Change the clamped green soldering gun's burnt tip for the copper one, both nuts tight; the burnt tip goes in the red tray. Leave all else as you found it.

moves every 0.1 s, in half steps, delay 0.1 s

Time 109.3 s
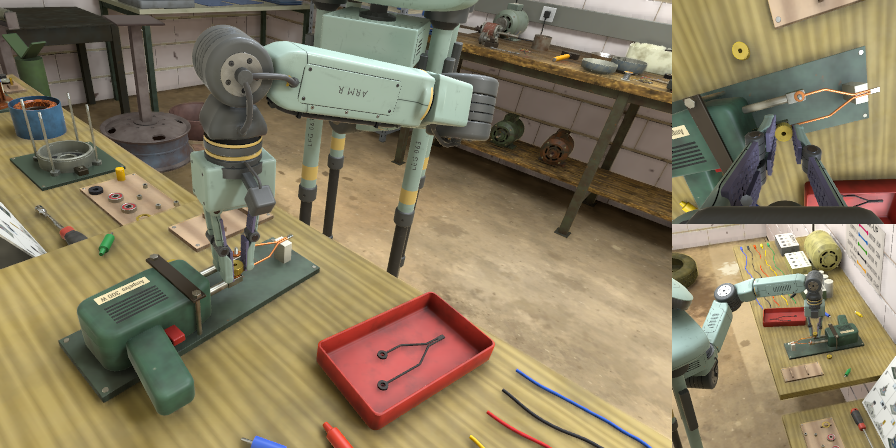C532 R481593370500600500594500535019e556551416

R500500500500620500500
R500500502500618500500e500500500
R502500500500616500500
R502500500500618500500
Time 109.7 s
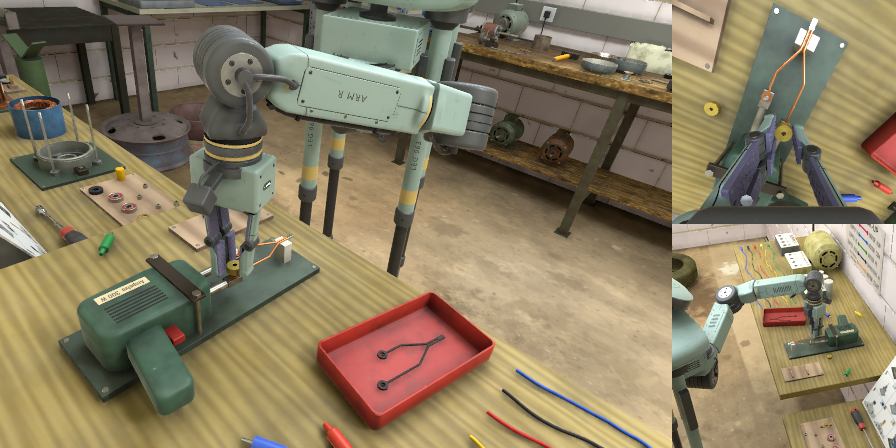C532 R481593369500600500586500449019e556553415

R502500500500618498500e500500500
R502500500500618498500e500488504
R502500500500618498500
R502500500500616500500e500500500
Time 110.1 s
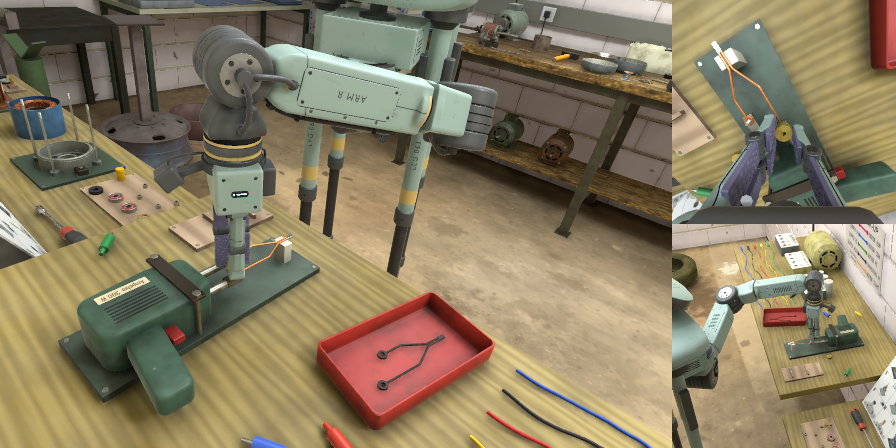C532 R481593369500600500514500401019e556553415

R502500500500618500500e502492504
R502500500500616498500
R502500500500618498500
R502500500500618500500e500492502
